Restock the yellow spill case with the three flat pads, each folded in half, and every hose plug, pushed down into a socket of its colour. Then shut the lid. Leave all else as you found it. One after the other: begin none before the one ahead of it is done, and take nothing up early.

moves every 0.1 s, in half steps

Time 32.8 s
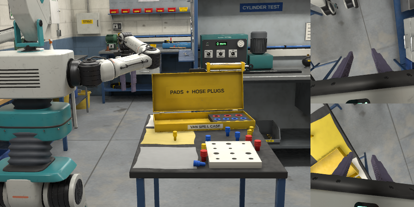C513 R465595729500600500424500565060e497546664 L344581723500600500402500520060e282532686

R496500498500538500500 L512506495500510500500
R494502499500538500500 L512508495500510500500
R492502499500536500500 L512508495500510500500
R492502497500536500500 L512508495500510500500
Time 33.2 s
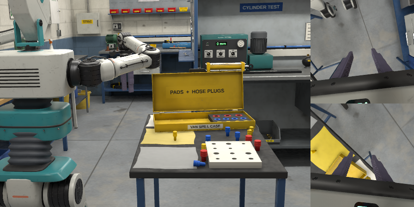C513 R464595729500600500446501584060e497546664 L347583722499600500404499527060e284533687

R492502497500538500500 L512508495500510498500
R492502497502538500500 L513508493500512498500
R490502497502536500500 L513508493500512500500
R490502497500536502500 L514510495500512500500
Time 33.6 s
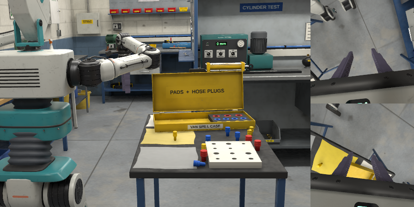C513 R462595728501600500473500596060e497546664 L350584721500600500407500536060e285534687

R488502497500536502500 L514510495500512500500
R486504497500538500500 L515510493500512500500
R484504497500538500500 L515508493500512500500
R484504497500536500500 L515508493500512500500
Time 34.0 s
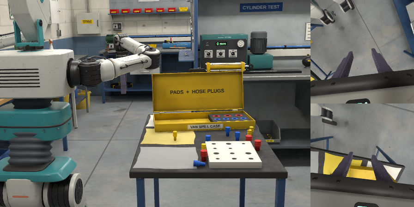C513 R459596727500600500502500600060e496547665 L353587719500600500410500544060e286535689

R484504497500536500500 L517510493500512500500
R484504495500538500500 L517510493500512500500
R482504494500538500500 L515510493500512500500
R480504496500536500500 L515510493500512500500
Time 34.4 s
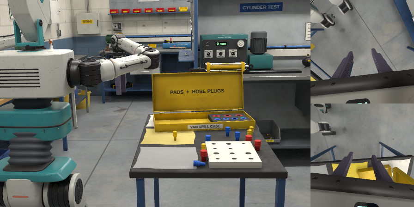C513 R455597726500600500530500595060e496547666 L357589718500600500415500553060e289535690

R480504496500536500500 L515510493500514500500
R480504494500538500500 L517510493500514500500
R480504494500538500500 L517510493500512500500
R478504494500538502500e496494504 L517510493500512500500
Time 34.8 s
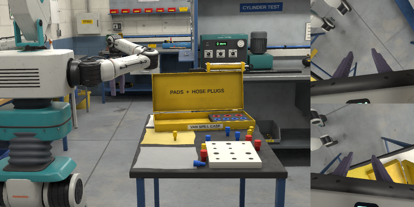C513 R451598725501600500556500583060e494547667 L360591716500600500421500561060e291537691

R476506494500536502500 L515510493500514500500
R476504494500536500500 L517510493500514500500
R476504494500538500500 L517510493500512500500e510496503
R478506494500538500500 L515510493500512500500
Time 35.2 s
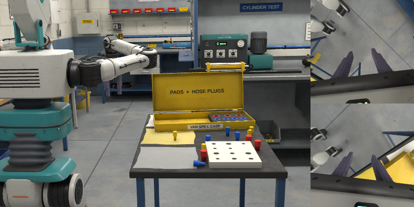C513 R446599724500600500578500563060e493547668 L364593715499600500427499569060e294537692

R478506494500536500500 L515508491500514500500
R476506494500536500500 L517510493500512498500
R474506494500538500500 L517510493500512498500
R474506494500538500500 L515510493500512500500
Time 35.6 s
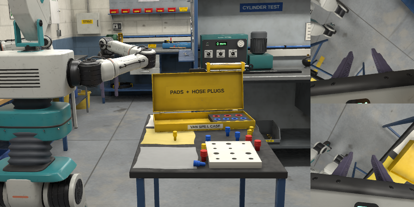C513 R440600723500600500592500538060e491547670 L367596713500600500435500576060e296538693

R477506492500536500500 L515510493500512500500
R477506492500536500500 L515510493500512500500
R476506494500538500500 L515508493500514500500
R476504494500538500500 L514508495500512500500
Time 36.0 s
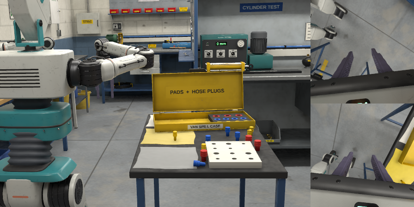C513 R435602721500600500599500510060e489547671 L371598712500600500442500582060e298539694

R476504494500538500500 L514510495500512500500
R476506494500536502500 L515510493500512500500
R478506494500536502500 L515508493500512500500
R478504496500538500500 L514508495500510500500
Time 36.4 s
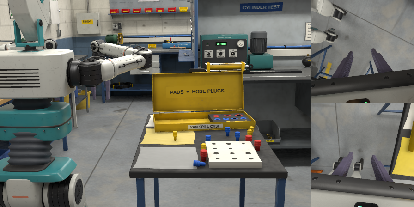C513 R430603720500600500598500481060e487547673 L374600710500600500450500587060e301540695

R478504496500538500500 L512508495500510500500
R480504494500536500500 L512508495500510500500
R482504494500536500500 L512508495500510500500
R482504494500538500500e492492505 L512508495500510500500
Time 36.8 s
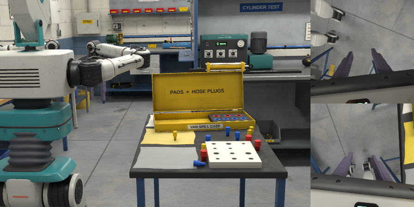C513 R425604719500600500589500454060e485548675 L377601709500600500457500590060e304541696

R482504496500538500500 L512508495500510500500
R484502497500536500500 L510508495500510500500
R486504495500536500500 L510506495500508500500
R486504495500538500500 L510506495500508500500
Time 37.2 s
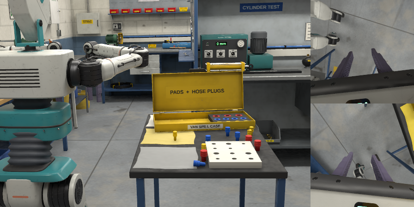C513 R422605718500600500572500431060e483546676 L379603708499600500464500593060e306542697

R488502497500538500500 L510506495500508498500
R490502497500536500500 L508506497500508498500
R492502499500536500500 L508504497500508500500
R494502499500538500500 L508504497500506500500
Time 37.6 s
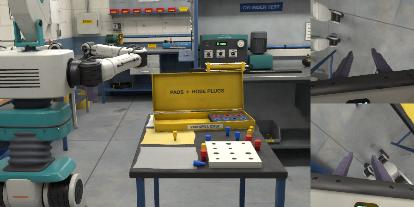C513 R420605717500600500549500413060e482546677 L381604707500600500470500595060e307543697

R496500500500538500500 L508506497500506500500
R498500500500534500500 L506506497500506500500
R498500500500520500500
hold
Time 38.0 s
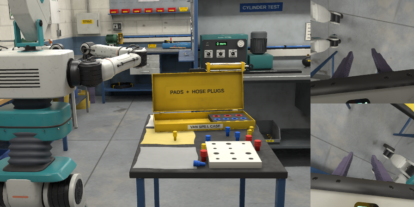C513 R419605717500600500527500404060e481546677 L383605707500600500473500596060e308543697

R500500500
R502500500500500500500
hold
B507500500
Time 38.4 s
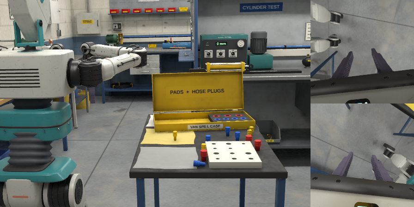C513 R419605717500600500527500404060e482546677 L383605707500600500473500596060e308543697

B519500500
L502502504 B532500500
R500504504 B544500500
B553500500
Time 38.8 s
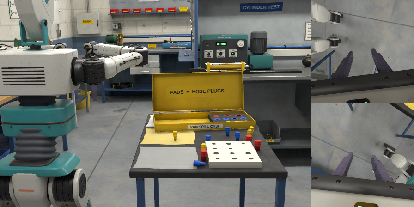C513 R420605733500600500527500404060e483546690 L384605722500600500473500596060e310543710

B558500499
B561500499
B560500500
B557500500
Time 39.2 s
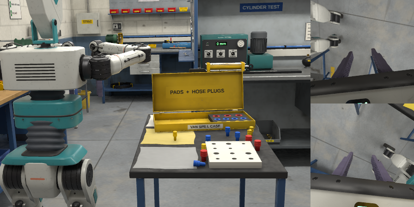C513 R423605760500600500527500404060e485546716 L386605750500600500473500596060e312543737

B550500500
B541500500
B529500500
B517500499
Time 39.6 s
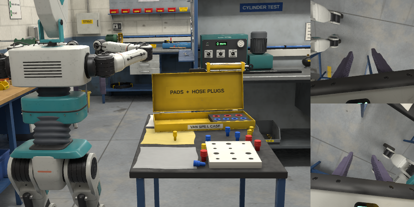C513 R424606776500600499527499404060e486546735 L388606766500600500473500596060e313543756

hold
B500500496
B500500490
B503500484
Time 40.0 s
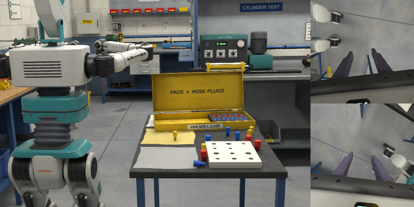C513 R426605776500600500524500403060e487546735 L390605766500600500476500597060e315543758

B505500479
B506500473
B506500468
R502500500 B507500463
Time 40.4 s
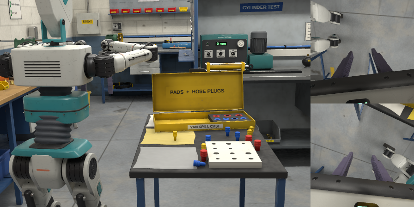C513 R435605774500600500517500401060e493546728 L398605768500600500483500598060e323543766

L502500500 B508499457
B508499452
B509500448
R500500498 B510500444
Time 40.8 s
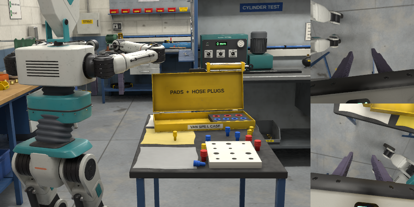C513 R454605769500600500500500400060e502546715 L416605768500600500499500600060e339543777

B511499439
B511499435
R502500498 L502500498 B512499432
B513499429
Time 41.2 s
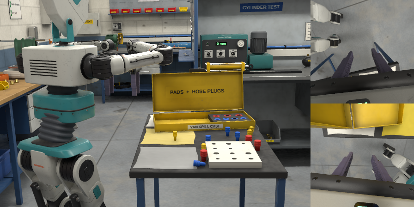C513 R475605757500600500480500402060e511546695 L438605764500600500520500598060e364543788

B513499426
B513499424
B514499422
B514499420
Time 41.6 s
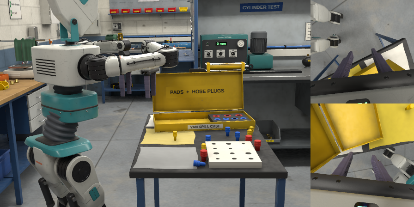C513 R496605739500600500457500410060e516546670 L461605754500600500543500590060e395543795

B514499418
B514499417
L500500498500502500500 B515499417
B515499417
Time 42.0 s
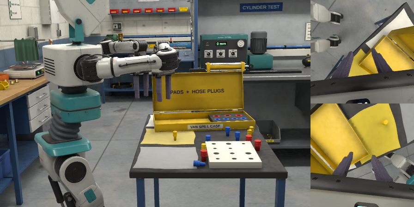C513 R512605714500600500436500424060e515546643 L484605738500600500565500576060e430543794

B515499417
R500500498500502500500 B514499417
B514499418
R500500500500500500500 B514499419
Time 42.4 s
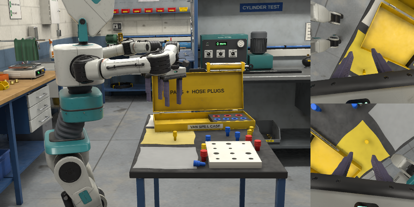C513 R522605685500600500418500443060e507546616 L500605716500600500582500557060e463543785

B514499421
B514499424
B513499427
B512499429
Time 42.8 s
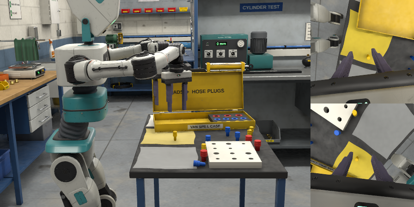C513 R525605658500600500407500464060e493546594 L511605693500600500593500536060e491543768

B512499432
B511500436
R500500502 B511500440
L500500502 B510499444
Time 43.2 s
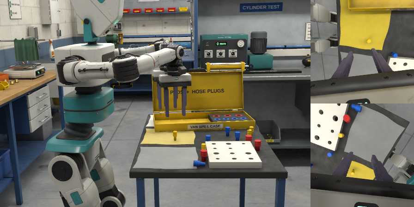C513 R522605636500600500402500483060e478546579 L515605673500600500598500517060e510543750

B509499448
B508500453
B508500458
B507500463
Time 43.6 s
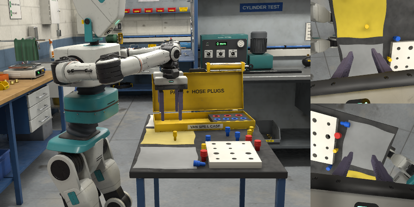C513 R517605620500600500400500497060e465546569 L516605658500600500600500503060e523543734

B505500468
L500498502 B504500473
R500498502 L500498502 B504500479
L502500500500498500500 B503500484
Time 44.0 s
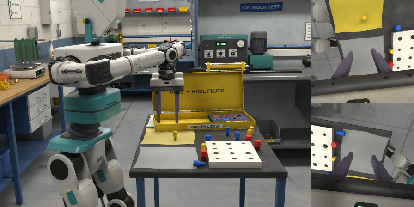C513 R514605612500600500400500504060e457546565 L515605650500600500600500496060e528543724

R502500502 B502500490
L500500502
R500500500
hold
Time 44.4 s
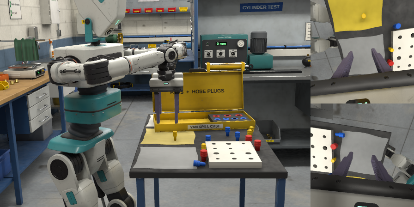C513 R514605611500600500400500505060e456546564 L515605649500600500600500495060e529543722

hold
hold
R500514500 L500514498
R498530498 L498530498
R496542496 L498542496
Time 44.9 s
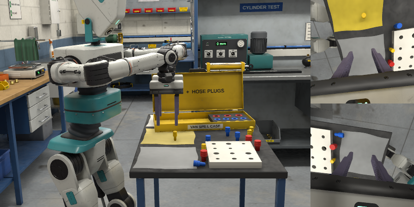C513 R513608611500600500400500506060e455548564 L515608649500600500600500495060e530545722

R499548494 L498548496
R498554496 L496554496
R496556496 L499558494
R496560496 L499560494
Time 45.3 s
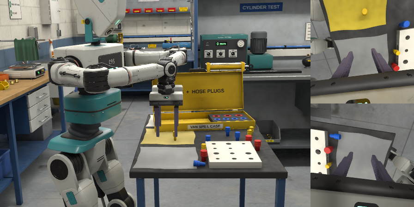C513 R513620610500600500400500505060e454553563 L515620647500600501600500495060e530551721

R497560494 L497560494
R497560494 L496560496e498526496
R498558496 L498558496e498520496
R498554496 L499554494498502500500e497526492
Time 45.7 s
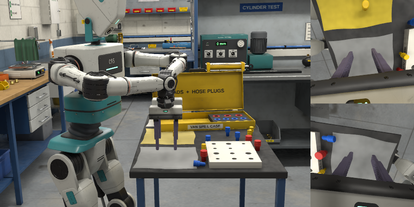C513 R512634609500600500400500506060e453560563 L514634646500600501600500495060e529557719

R496550496 L499548494
R498542496 L498542496
R498536498 L498534498
R500520498 L500518498
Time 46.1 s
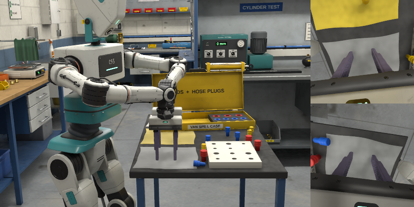C513 R512643608500600500400500506060e453564563 L514643645500600500600500494060e529563718

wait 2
L500500500
hold
R498504500 L500504500
R498508500 L500510500
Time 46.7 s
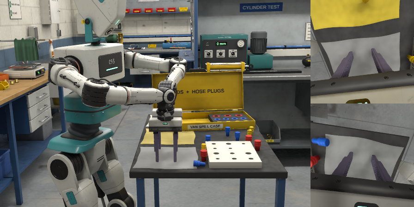C513 R511644608500600500400500506060e453565563 L514644645500600500600500494060e528564718

R498512500 L500514500
R500512500 L500514500
R498512500 L500512500
R498510500 L500510500
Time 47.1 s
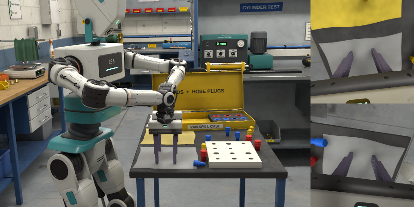C513 R511647608500600500400500506060e453566563 L514647645500600500600500494060e528565718

hold
hold
R498508500500500500490 L500510500502500500490
R498508500500500500490 L500510500500500500490
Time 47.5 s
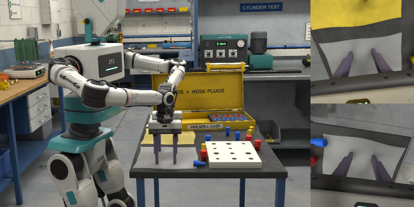C513 R511647608500600500400500506058e453566563 L514647645500600500600500494059e528565717

R498508500502500500490 L500510500500500500490
R500508500500500500490 L502510502500500500490
R500508500500500500490 L502510502500500500490
R500508500500500500490 L502510502500500500490
